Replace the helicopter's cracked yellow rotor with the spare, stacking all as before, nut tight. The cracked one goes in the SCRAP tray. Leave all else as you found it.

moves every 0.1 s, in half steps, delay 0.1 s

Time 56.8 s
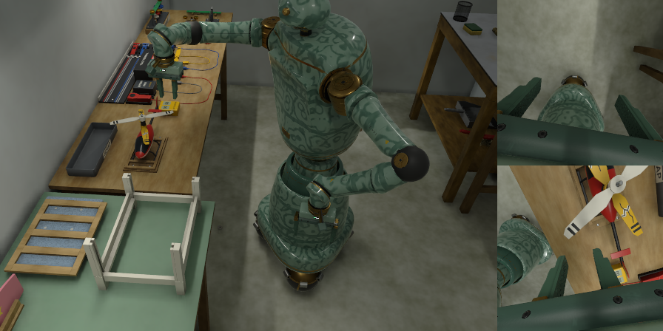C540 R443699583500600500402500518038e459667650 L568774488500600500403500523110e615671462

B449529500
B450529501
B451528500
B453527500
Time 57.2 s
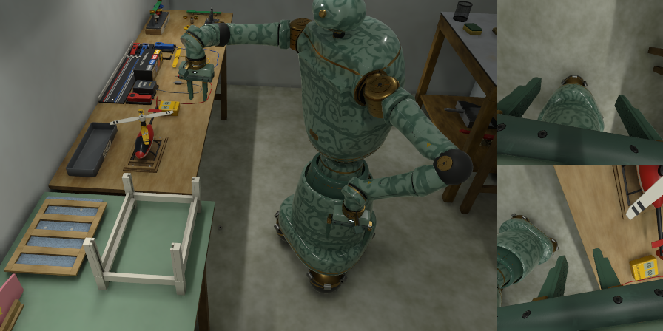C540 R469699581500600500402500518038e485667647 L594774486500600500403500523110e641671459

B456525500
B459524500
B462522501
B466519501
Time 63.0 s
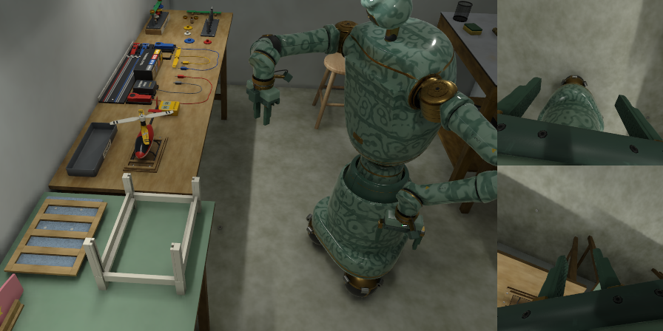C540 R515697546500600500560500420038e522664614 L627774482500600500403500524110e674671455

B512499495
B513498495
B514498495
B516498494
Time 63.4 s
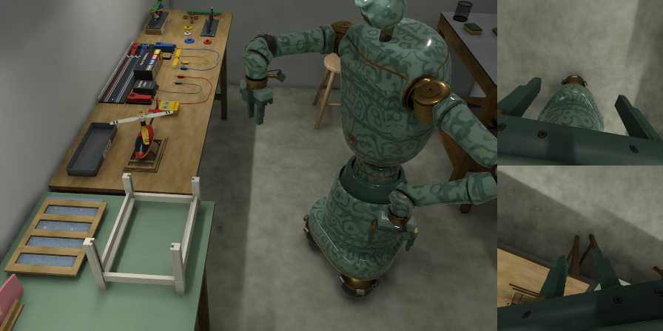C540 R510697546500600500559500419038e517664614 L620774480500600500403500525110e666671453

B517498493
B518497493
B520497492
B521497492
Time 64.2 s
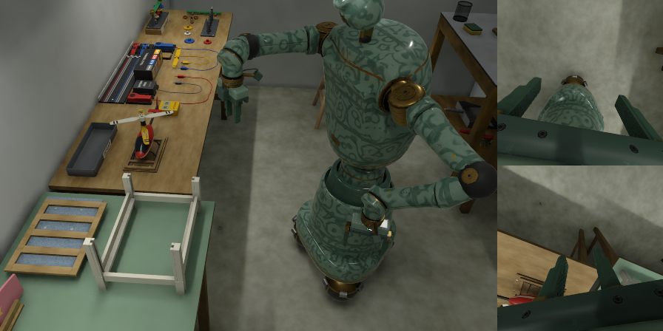C540 R490697548500600500555500416038e501664615 L597774477500600500405500530110e641671447

B525497490
B525496490
B526496490
B527496489
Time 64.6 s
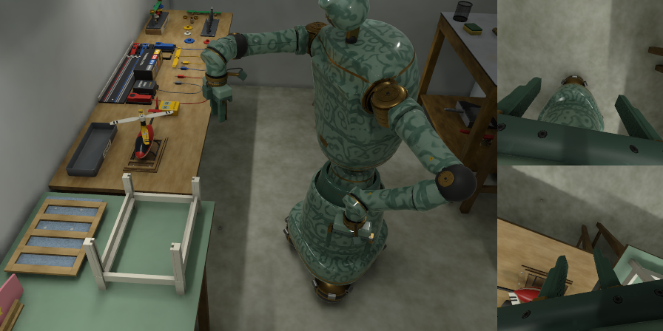C540 R478697550500600500552500415038e490664617 L583774475500600500406500533110e625671444

B527496489
B527497489
B527497490
B527496490
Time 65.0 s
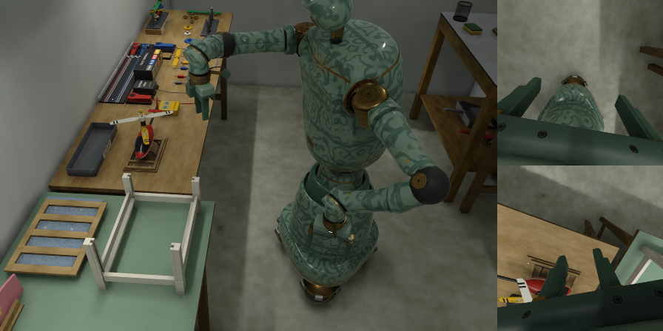C540 R465697552500600500549500413038e479664619 L567774474500600500407500536110e608671441

B527496489
B527496489
B527496490
B526497490
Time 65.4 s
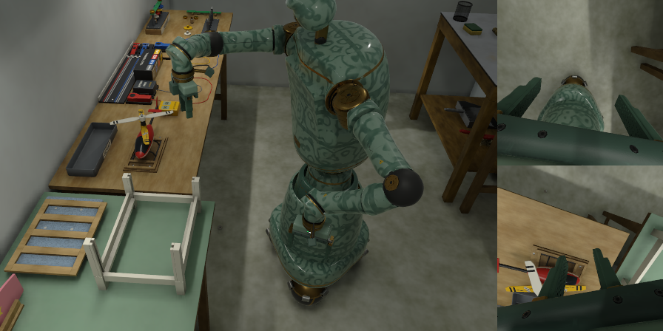C540 R451697555500600500546500411038e468664621 L551774474500600500408500539110e591671439

B525497490
B524497490
B524497491
B523497491
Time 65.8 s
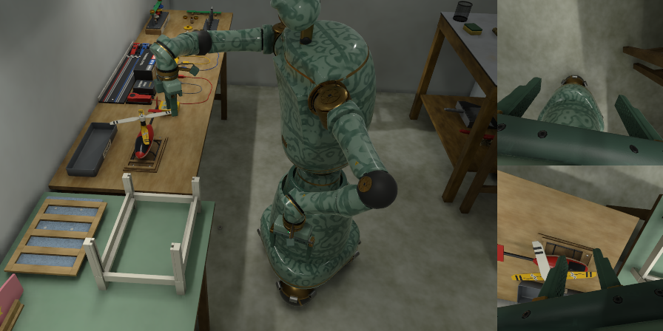C540 R440697558500600500544500410038e459664623 L537774473500600500409500542110e576671438

B522497491
B521497492
B520497492
B519497493
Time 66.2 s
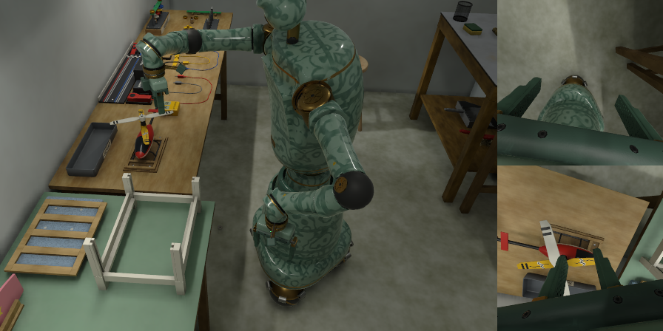C540 R429697560500600500541500409038e450664625 L524774473500600500410500544110e563671437

B517498493
B516498494
B515498494
B513498495
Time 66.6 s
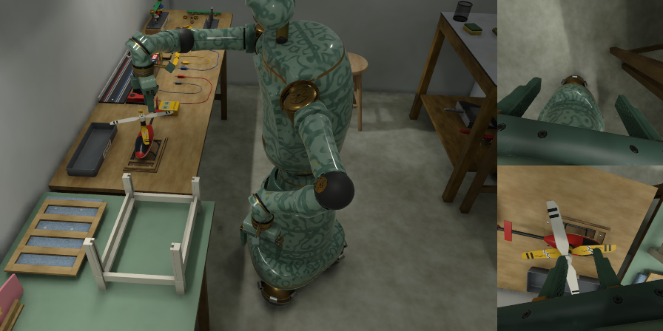C540 R421697563500600500539500408038e444664627 L514774474500600500411500546110e553671437

B511498495
B510499496
B509499497
B507499497
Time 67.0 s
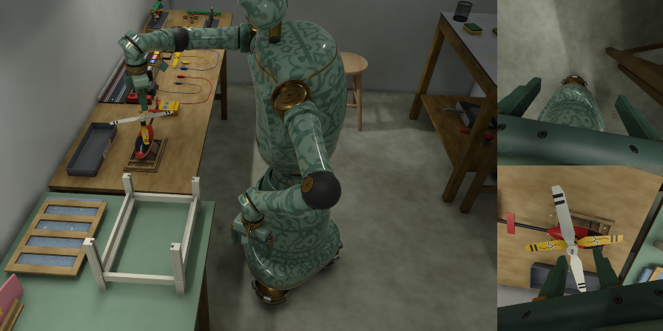C540 R416697564500600500538500408038e440664628 L508774474500600500412500547110e546671437

B505499498
B504500499
hold
hold
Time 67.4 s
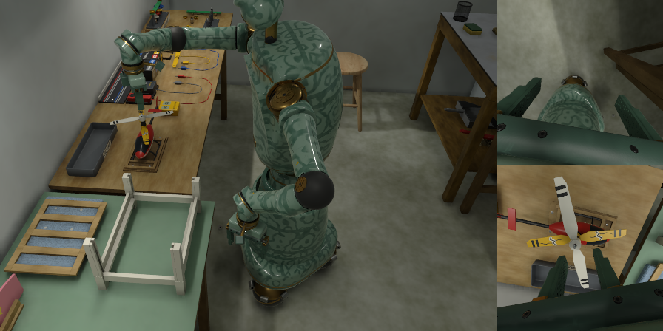C540 R414697565500600500538500407038e438664629 L505774474500600500412500548110e544671437

hold
hold
hold
R500522508500502500500
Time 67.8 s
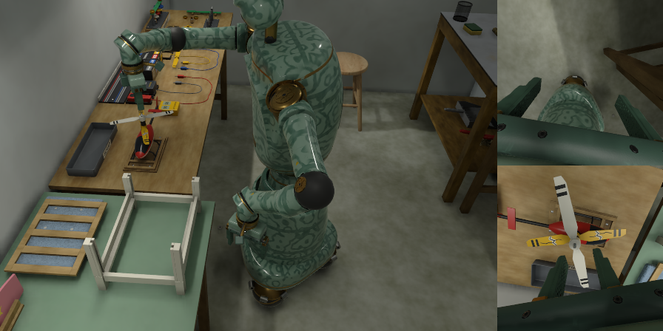C540 R414697565500600500538500407038e438664629 L505774474500600500412500548110e544671437

R501544514
R500554512500502500500
R500552508
R501540504
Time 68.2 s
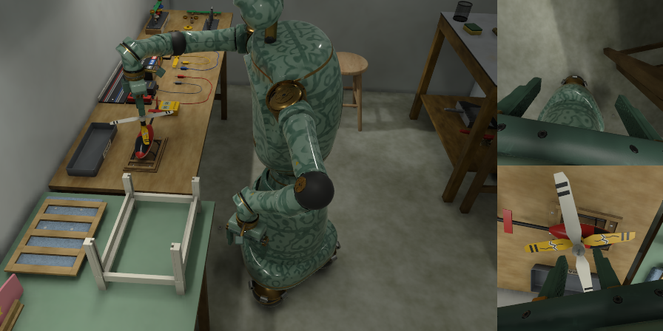C540 R414706567500600500536500407038e439673632 L505774474500600500412500548110e544671437

R500524502
R500512500
hold
hold
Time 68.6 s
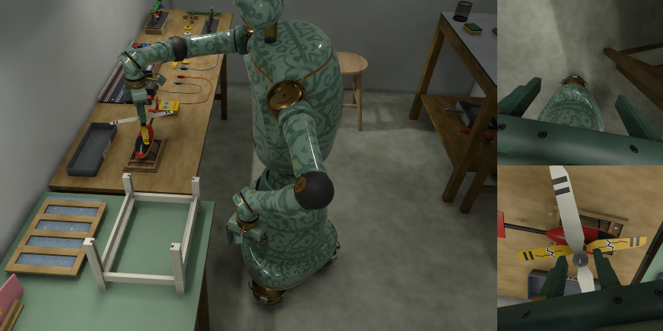C540 R414711567500600500537500407038e439676632 L505774474500600500412500548110e544671437

R502498500500500500479
hold
R500498502
hold
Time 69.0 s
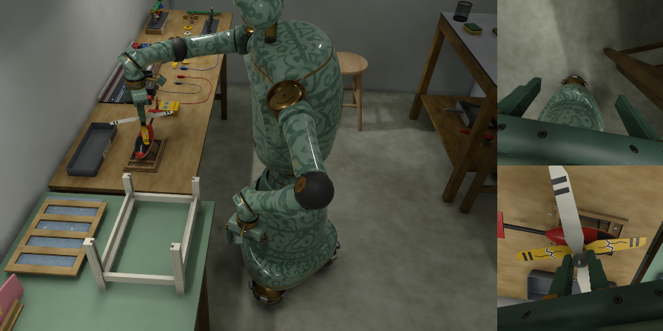C540 R414711567501600500536500407021e439676632 L505774474500600500412500548110e544671437

hold
R502498500500500502495
hold
hold
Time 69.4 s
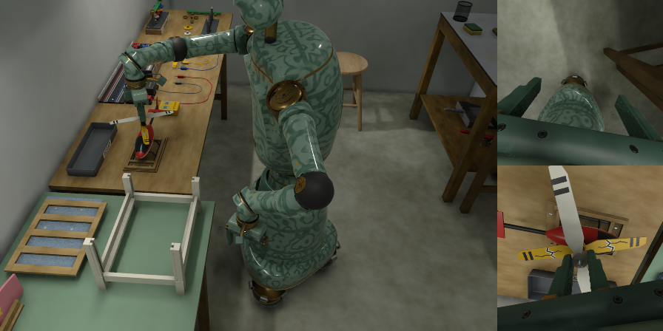C540 R414711567500600501537501407021e439676632 L505774474500600500412500548110e544671437

hold
hold
hold
R498500500
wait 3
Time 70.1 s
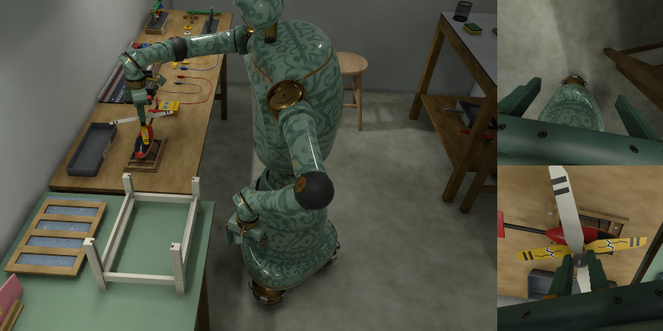C540 R413711567500600501537501407021e439676632 L505774474500600500412500548110e544671437

R500474502
R500450502
R502438500
R504436499500502498500
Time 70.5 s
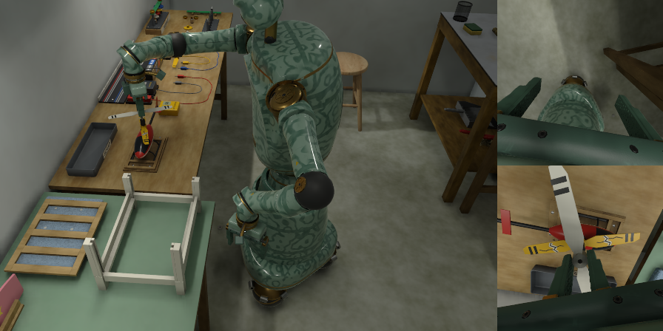C540 R413702567500600500536501407021e438668632 L505774474500600500412500548110e544671437

R513440492500504498500
R525452483500510500500
R550472464500520500500e503472481
R573488446500530500500
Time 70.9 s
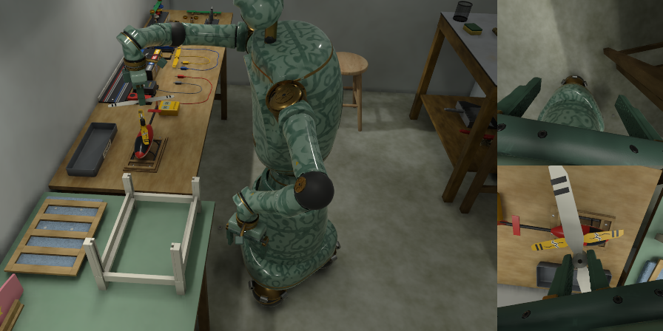C540 R419692563500600500528500404021e438659629 L505774474500600500412500548110e544671437

R591496432500536500500
R600498426500540498500
R604504425500542498500
R600512428500542498500
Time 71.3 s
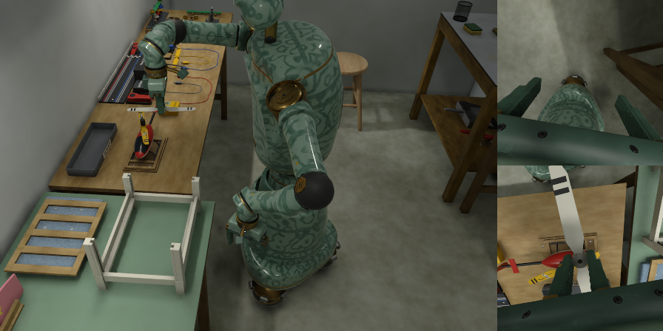C540 R440692547500600501498501400021e441651617 L505774474500600500412500548110e544671437

R582532440498534498500
R561554456498526500500
R536576473498516500500e501552473
R518586486e497570486
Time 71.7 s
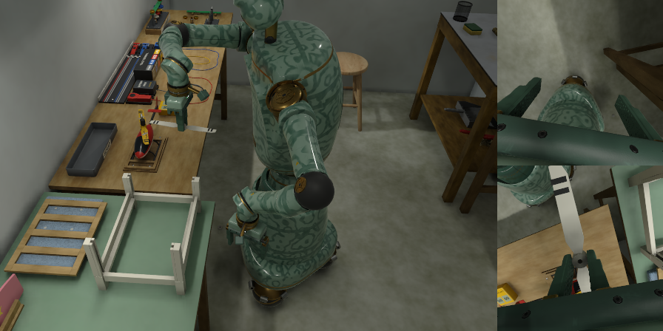C540 R454704537500600500477500403021e443655607 L505774474500600500412500548110e544671437

R507590495500502498500
R502592500
R500592500
R500590500
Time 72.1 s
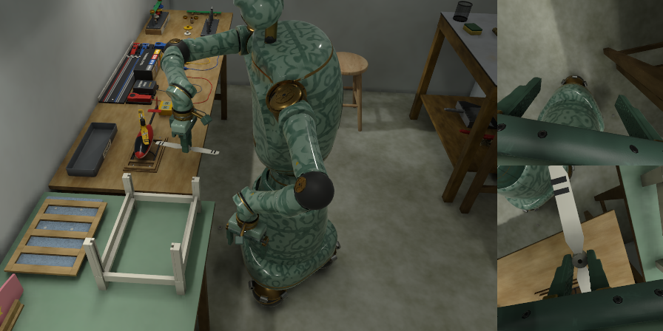C540 R455725536501600500476500403021e443671607 L505774474500600500412500548110e544671437

R500588500
R500584500
R502566500
R502544500
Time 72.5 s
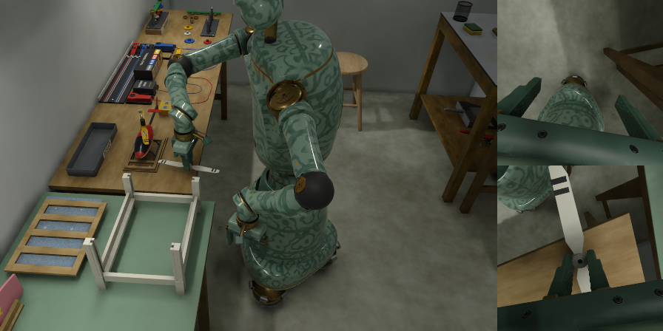C540 R455743536501600500477500403021e446684607 L505774474500600500412500548110e544671437

R500526502
R500518502
hold
hold
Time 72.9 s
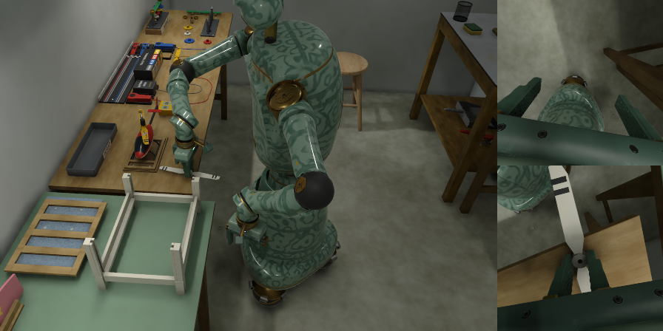C540 R455748536500600500477500403021e446687607 L505774474500600500412500548110e544671437

R500500500
hold
R500500500500500500517
hold
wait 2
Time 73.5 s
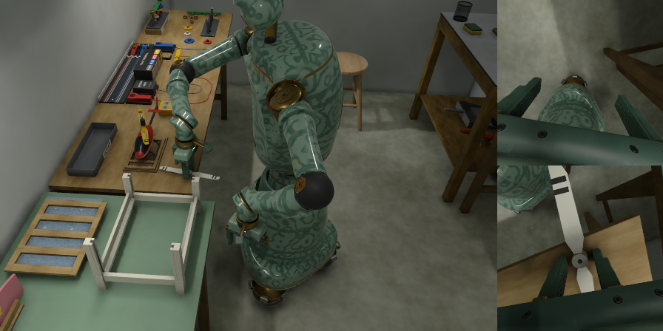C540 R455748536500600500477500403038e446687607 L505774474500600500412500548110e544671437

R502494500
R500472502
R500444502
R500416500
R502398500
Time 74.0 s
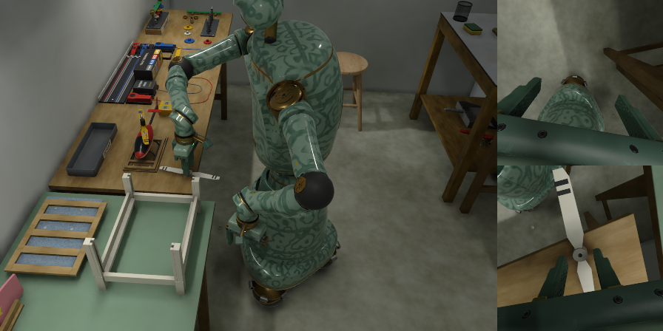C540 R455739536500600500477500403038e444679607 L505774474500600500412500548110e544671437

R502390502500500500500
R499390504500502500500e494424501
R488394510500510500500e496426509
R472404524500520500500e494426523
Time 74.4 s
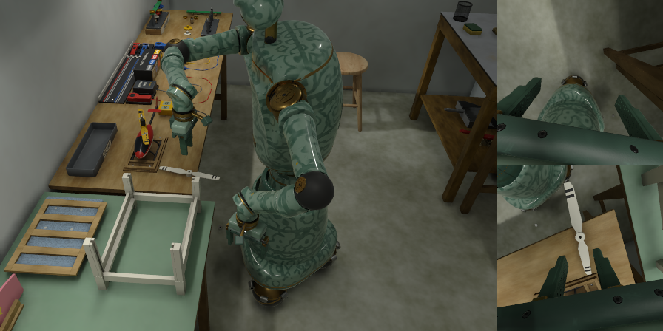C540 R454715536500600499475499403038e442662608 L505774474500600500412500548110e544671437

R443432543502540500500e490442547
R418460562502558500500
R404482573500570498500
R397496578500576500500
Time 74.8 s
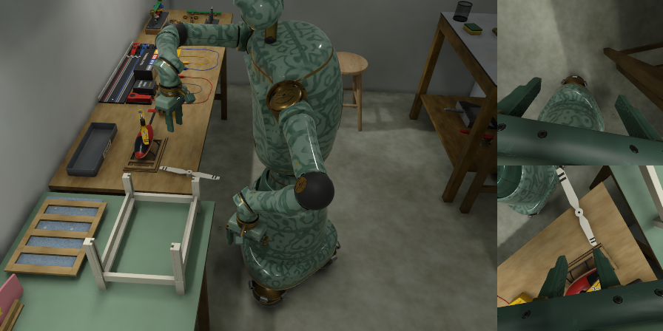C540 R440702547500600500443500418038e440652622 L505774474500600500412500548110e544671437

R397502578502576500500
R404502573502570500500
R427518556500554500500
R452536536500536502500
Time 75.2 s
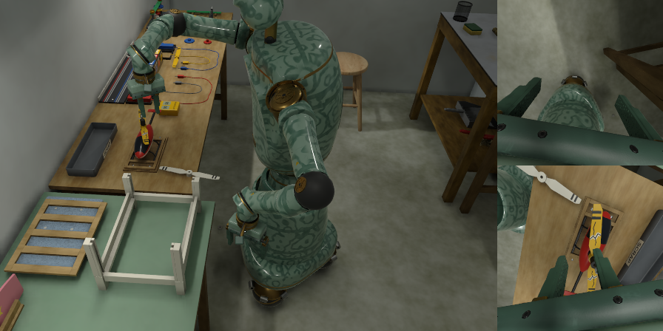C540 R418702564500600500408500461038e439651634 L505774474500600500412500548110e544671437

R475550519502518502500
R493552505500506500500
R500540500
R502524500
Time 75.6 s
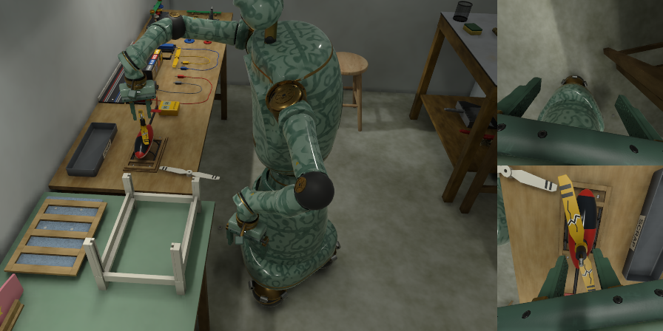C540 R414713567501600500404500473038e438657635 L505774474500600500412500548110e544671437

R502512500
R502502500500500500474
hold
hold
